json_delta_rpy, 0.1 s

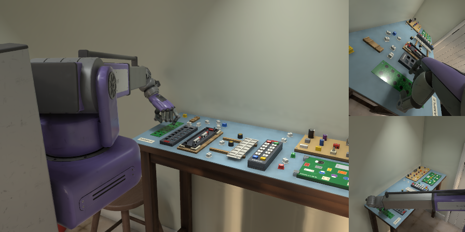R 734 248 17, 0 -1 -100, -2 -100 1, 28, tips 15 15 108, 16 81 107, 6 36 87, -8 32 78, -18 32 70. Base. Camera -411 -571 559, 78 53 -34, 55 -83 -3

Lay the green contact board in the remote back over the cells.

{"arm": {"position": {"x": 0.2, "y": 0.0, "z": -1.2}}}
